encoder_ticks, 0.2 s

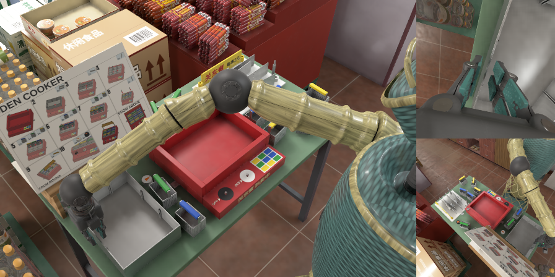R joints 107 -21 52 60 -50 -64 74, 742 379 82, 0 0 -100, -16 -99 0, 24. Torso joints 666. Base. Camera 79 664 1233, 41 -52 -75, -79 -61 0
3267,1811,2639,2725,1484,1320,2889,24,666,0,0,2048

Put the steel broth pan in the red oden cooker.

3249,1811,2637,2722,1467,1328,2892,24,666,0,0,2048
